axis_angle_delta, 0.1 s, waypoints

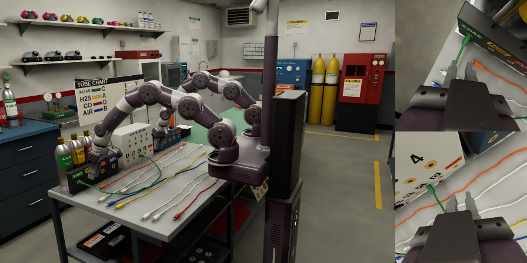R 598 -80 88, 35 -6 -94, -35 -93 -7, 23. L 599 381 99, 28 15 -95, 35 -94 -5, 23. Base. Camera -385 1137 623, 49 -83 -28, -86 -50 -2

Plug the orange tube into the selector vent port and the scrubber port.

right position: -0.2 -16.0 -0.5; rotation: -0.02 -0.02 -1.00 38.0
left position: -0.1 -3.6 -1.0; rotation: -0.08 -0.11 0.99 38.2
base: 0.0 0.0 0.0
